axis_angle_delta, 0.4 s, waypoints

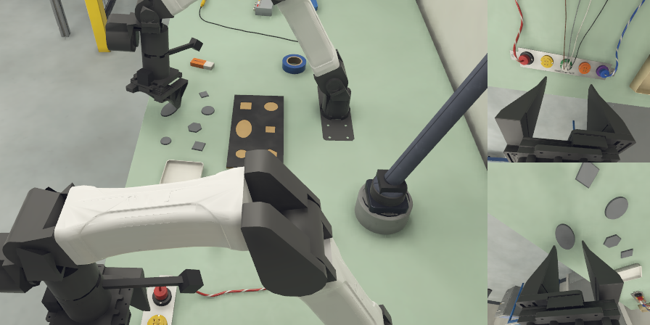R 448 -296 29, 7 15 -99, -90 44 0, 46. L 398 297 106, -5 0 -100, 3 100 0, 75. Camera 236 575 748, 3 -68 -73, -100 -3 -1

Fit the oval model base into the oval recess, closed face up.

right position: 0.8 -0.1 -1.6; rotation: 0.02 -1.00 -0.02 0.8; gripper: 4.5
